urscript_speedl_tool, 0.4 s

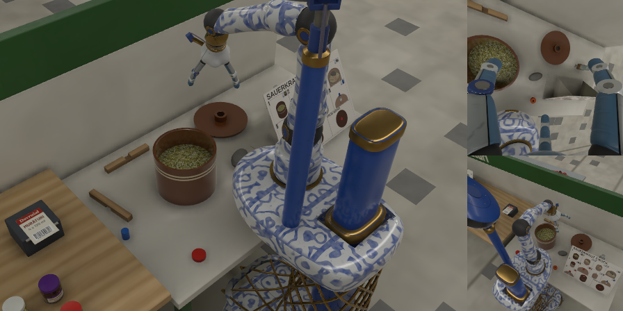R -38 981 1407, -4 92 39, 87 -16 46, 142, tips 0 -82 147, 71 41 147, -71 41 147. Base. Camera 1381, 2 69 72, 100 -2 0

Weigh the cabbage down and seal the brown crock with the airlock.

speedl(in_tool([0.131, -0.276, -0.007, 0.67, 0.41, -0.70]), a=5)
rq_move(0)
set_thumb([0.000, 0.000, 0.000])
set_index([0.000, 0.000, 0.000])
set_middle([0.000, 0.000, 0.000])
set_base([0.000, 0.000, 0.000])
